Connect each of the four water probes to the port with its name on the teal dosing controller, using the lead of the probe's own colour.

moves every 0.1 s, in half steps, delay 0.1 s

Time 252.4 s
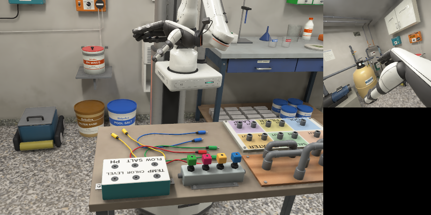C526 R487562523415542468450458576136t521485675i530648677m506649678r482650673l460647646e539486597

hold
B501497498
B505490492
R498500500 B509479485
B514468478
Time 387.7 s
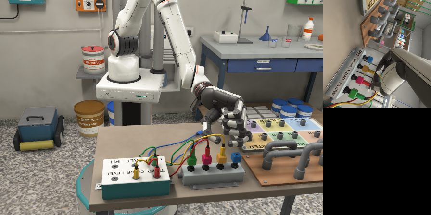C526 R547605414475531408597502475006t525547654i525587657m509561605r486557594l470555584e490501535

R505484542500494500500
R506482563504492496500
R504484570509490491500
R494492556513492481500
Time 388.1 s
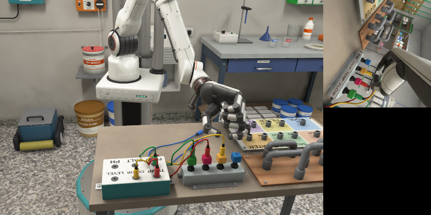C526 R549602424480534408598501479006t524547654i525587657m509561605r486557594l470555584e486496542

R486500533518494473500
R483504521522496471500
R483506519524498471500
R483506519526498474500
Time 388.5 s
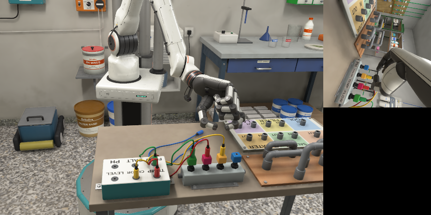C526 R547603431492548413597484482006t524547654i525587657m509561605r486557594l470555584e480492545

R481506519526498474500
R481506521526500476500
R481506521528500476500
R481506521527500478500
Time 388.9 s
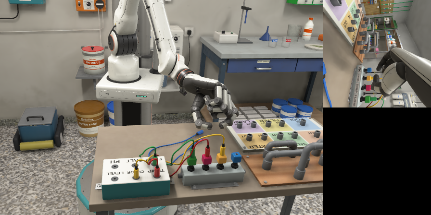C526 R544606436503564423593470479006t524547654i525587657m509561605r486557594l470555584e475491546

R481508521529502478500
R481508523531502480500
R481508523531502480500
R479508523531504482500
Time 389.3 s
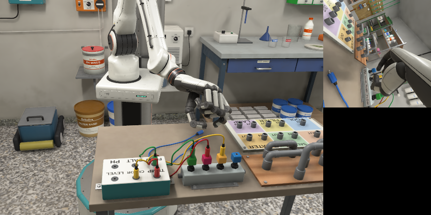C526 R541608442514578439587461470006t524547654i525587657m509561605r486557594l470555584e472489547

R480510525533504484500
R480508527533506486500
R478508527533506486500
R478510527533508488500
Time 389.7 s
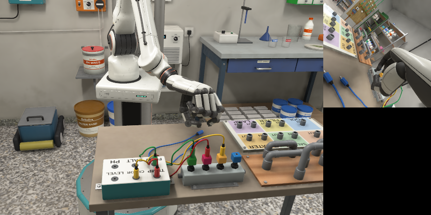C526 R537611448522588458581460457006t524547654i525587657m509561605r486557594l470555584e469489548

R478510529535508490500
R480510531535508492500
R478512531534510494500
R480514533534512494500
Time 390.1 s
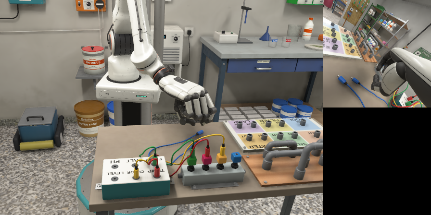C526 R533614455527594480575466443006t524547654i525587657m509561605r486557594l470555584e467488549

R484516533534512496500
R488520533534510498500
R492524534534510500500
R500528532534510504500
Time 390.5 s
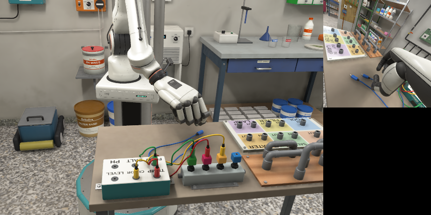C526 R530619463529596502569480430006t524547654i525587657m509561605r486557594l470555584e466488548

R506530528532510506500
R511524521526506506500
R509518515516504503500
R505508508508502502500
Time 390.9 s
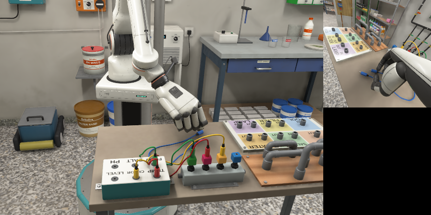C526 R532625470526594521565499424006t524547654i525587657m509561605r486557594l470555584e469490544

hold
hold
R500500504
R509504511
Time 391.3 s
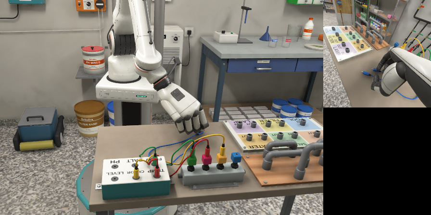C526 R532626470526594522564501423006t524547654i525587657m509561605r486557594l470555584e469490544

R519510517500498500500
R527520524500494500500
R530526526500492498500
R523528521
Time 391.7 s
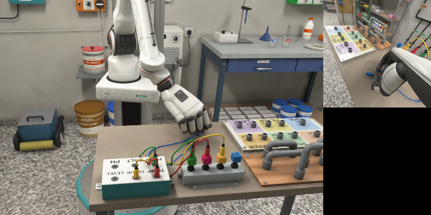C526 R537629474525594523567501425006t524547654i525587657m509561605r486557594l470555584e472491542

R511526513
R504522506
R500516502
R498510502
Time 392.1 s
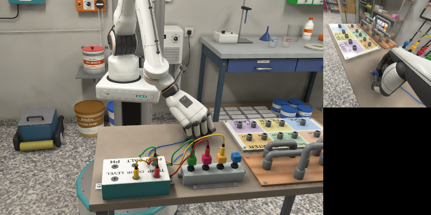C526 R540635476525594524568501426006t524547654i525587657m509561605r486557594l470555584e474493539

hold
R498500502
hold
Rt500504500i500495500
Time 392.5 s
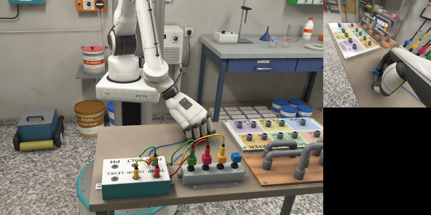C526 R540636476525594524567500426006t524547654i525587657m509561605r486557594l470555584e474494539

hold
Rt500504500i500495500
Rt500503500i501495500
Rt500498500i500498500
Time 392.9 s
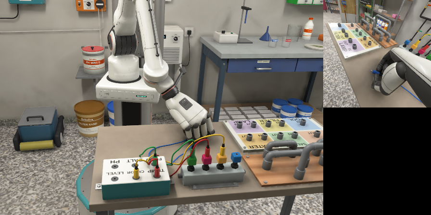C526 R540636476525594524567500426000t525551654i525583657m509561605r486557594l470555584e474494539

Rt501504498i501494497m500500499r500500498l500500499
Rt501511494i502489493m500500496r500500496l500500496
Rt502517491i503484490m500500495r500500496l501501496
Rt501512494i502489494m500500495r500500496l501501496
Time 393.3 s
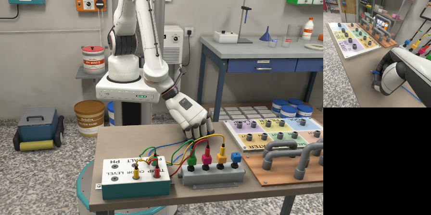C526 R540636476525594524567501426000t525552653i526580656m509561602r486557591l470556582e474494538

Rt501508497i501492497m500500495r500500496l501501496
Rt501506498i501494498m500500496r500500496
Rm500500496r500501496l500501497
Rm500500496r500501496l500501497
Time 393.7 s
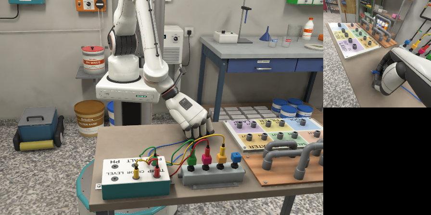C526 R540636476525594524567501426000t525552653i526580656m509562596r486557586l470557577e474494539

R498488500t501507497i502492496m500500496r500501496l500501497
R498468500m500501496r499501496l500501497
R490448493494498502500
R477440485486494505500t501509497m500502498r499502498l500501498
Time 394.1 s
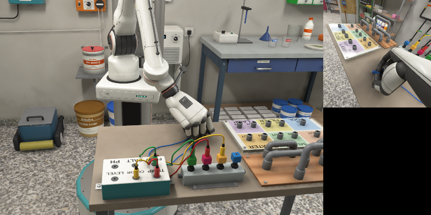C526 R540632476525594523568500426000t525552653i527580656m509562591r486558581l469558573e472491543

R467446476477490509500t501510496i501490495l500501499
R464464472473488512500t502512495i502488494m500501499r500502499
R462478470469488514500t502514494i502486493r500502499
R458480465467486514500t502513494i502487493
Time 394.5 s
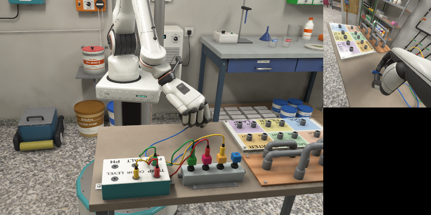C526 R533622469517598507573492432000t525553654i527580656m509564589r486560580l469560572e468488551

R454482463467486514500t501510496i501490495m500500499
R450482459467488514500t501507497i502493496
R448482459467488514500t501509496i502491495
R447482457467486514500t501507497i501492496
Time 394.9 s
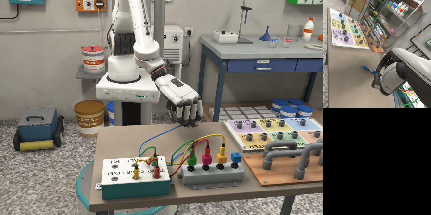C526 R522619459507598484580485443000t525553654i526580657m509564588r486561579l469560572e465486554

R445482454467486514500t501508496i501491495
R445480454467486512500
R443480454467488512500
R441480452465488514500t501510496i502490495m500500501
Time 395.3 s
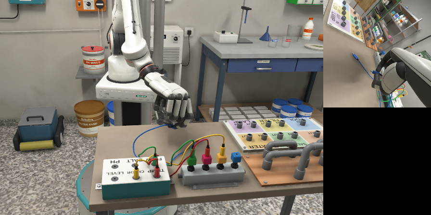C526 R510614448501592461588480456000t525553654i526580657m509564588r486561579l469560572e462486554

R441480452465488514500t502512495i503488494
R439480450465486514500t502514494i503486492
R437478446467486514500t502515493i502485491
R433478444467488514500t502517492i502483490
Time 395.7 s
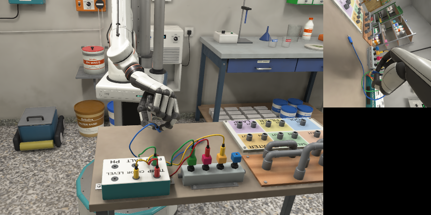C526 R497610436498579439593480470000t525553654i527579657m509564589r486561579l469560572e459487551

R431478444467488514500t502513494i503487493m500500499
R432480442467488514500i503487492
R436486440467488514500t502512494i502487493
R438494440465488514500t502513493i502486492
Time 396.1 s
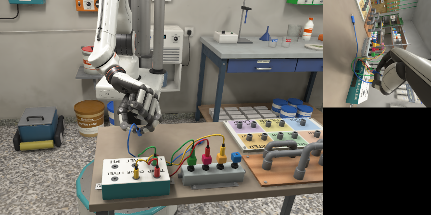C526 R483604422498562421597484484000t525553654i527579657m509564588r486561579l469560572e455490543

R446506442465488514500t502511494i502488493
R459518447467488512500t502513494i503487493
R473526456471490510500t501511495i502488494
R486528471477494509500t502513494i503487493
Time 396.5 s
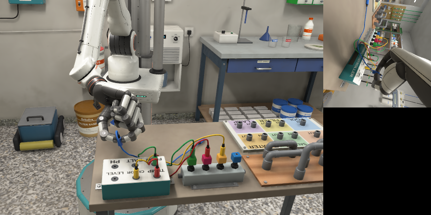C526 R472606409501541409600491497000t525553654i527579657m509564588r486561579l469560572e449498529

R495520486486496505500t502515492i503485491
Rt502513493i502487492
Rt501509496i500490495r500501499
R500498502t501507497i500493496
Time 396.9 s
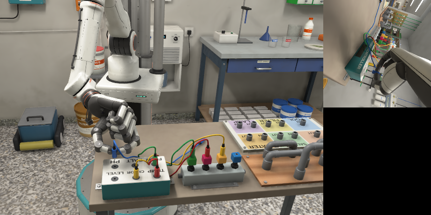C526 R471609406503533406600494501000t525553654i526579656m509564588r486561579l469560572e448501524

hold
hold
hold
hold
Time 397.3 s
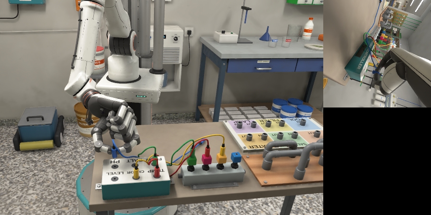C526 R471609406503533406600494501000t525553654i526580657m509564588r486562579l469560572e448501524

hold
hold
hold
hold
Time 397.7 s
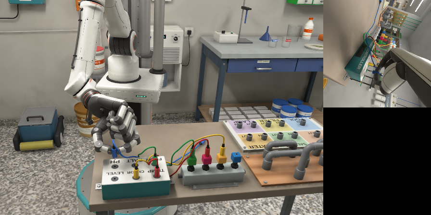C526 R471609406503533406600494501000t525553654i526580657m509564588r486562579l469560572e448501524

R498504502
R498512502498500502500
R498516502
R500516502498500502500
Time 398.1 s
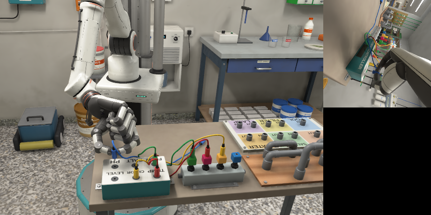C526 R471611406502532405600495501000t525553654i526580657m509564588r486562579l469560572e448503523

R498512502
R498508502
R498506502
R500506502
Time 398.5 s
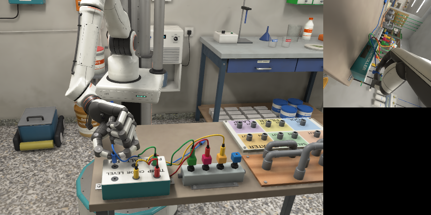C526 R471614406502532405600495501000t525553654i526580657m509564588r486562579l469560572e447504521

R500506502
R500506502
R500504502
R500504502
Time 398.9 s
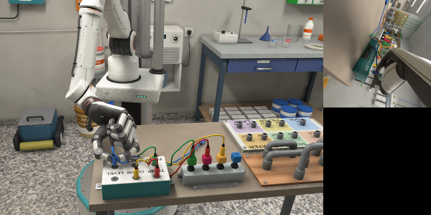C526 R471615405502532405600495501000t525553654i526580657m509564588r486562579l469560572e447505520

R500506502i502491495m500500501r499500500
R500506502t502510496i502490495
Rt502511495i502488494
R498506502t503513494i503486492
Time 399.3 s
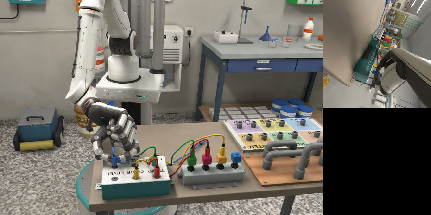C526 R471616405502532405600495501000t524553654i526580657m509564589r485561579l469560572e447505520

Rt503515493i503485491
Rt503516492i503483490
hold
Rt502517491i502482490
